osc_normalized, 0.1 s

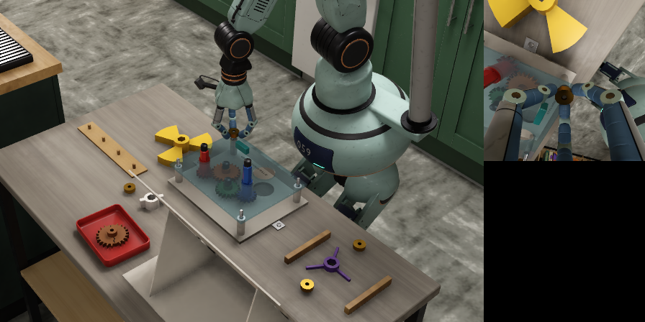R 255 -60 70, -1 1 -100, -100 6 1, 25, tips 0 -21 146, 18 11 146, -17 11 146. Base. Camera 1171 1030 1115, -51 -59 -63, -77 64 2

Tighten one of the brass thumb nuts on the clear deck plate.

[0.000, 0.000, 0.000, 0.000, 0.000, 0.000, 0.62, 0.000, 0.000, 0.000, 0.000, 0.000, 0.000, 0.000, 0.000, 0.000, 0.000, 0.000, 0.000]
